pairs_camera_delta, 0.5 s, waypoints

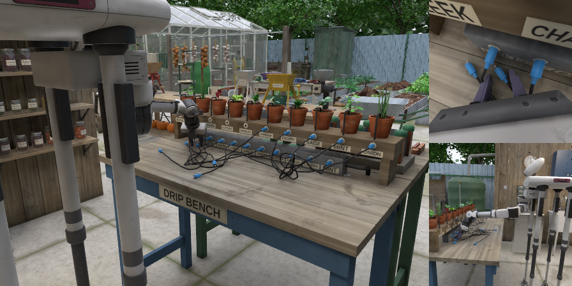R -86 4 1610, 11 70 71, 98 4 -20, 36. Base. Camera 438, -1 -97 -26

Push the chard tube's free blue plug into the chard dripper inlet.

position x=-1 y=+2 z=+1 rotation rx=-0.1 ry=+0.0 rz=-0.2 grip=-36 | base forward=+0 left=+0 turn_left=+0.0
